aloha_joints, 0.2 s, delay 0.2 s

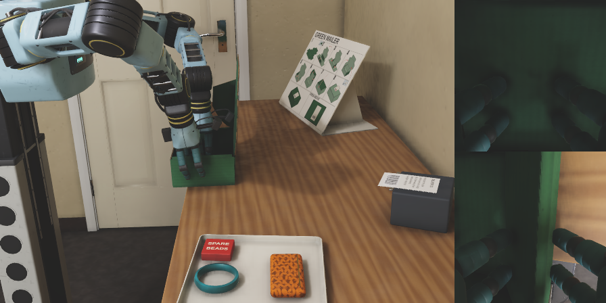R joints 105 37 -133 122 -106 41 -5, 388 -91 46, 13 24 -96, 7 -97 -23, 32, tips 19 -22 130, 19 26 130, -19 25 130, -19 -25 130. L joints 77 27 -104 103 -106 74 -9, 397 56 17, 0 0 -100, 3 -100 0, 40, tips 19 28 131, 19 -28 131, -19 -28 131, -19 28 131. Torso joints 724. Base. Camera 530 -1318 534, -4 94 -34, 100 3 -5
[1.349, 0.479, -1.813, 1.805, -1.853, 1.289, -0.149, 0.36, 0.019, 0.028, 0.131, 0.019, -0.028, 0.131, -0.019, -0.028, 0.131, -0.019, 0.028, 0.131, 1.831, 0.649, -2.314, 2.126, -1.856, 0.716, -0.084, 0.28, 0.019, -0.022, 0.130, 0.019, 0.026, 0.130, -0.019, 0.025, 0.130, -0.019, -0.025, 0.130, 0.724, 0.000, 0.000, 0.000]

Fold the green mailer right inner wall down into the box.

[1.335, 0.478, -1.822, 1.790, -1.859, 1.275, -0.153, 0.41, 0.018, 0.029, 0.132, 0.019, -0.033, 0.132, -0.019, -0.031, 0.132, -0.019, 0.030, 0.132, 1.783, 0.476, -2.245, 2.048, -1.837, 0.976, 0.025, 0.11, 0.019, -0.016, 0.128, 0.019, 0.013, 0.127, -0.019, 0.013, 0.127, -0.019, -0.013, 0.127, 0.723, 0.000, 0.000, 0.000]
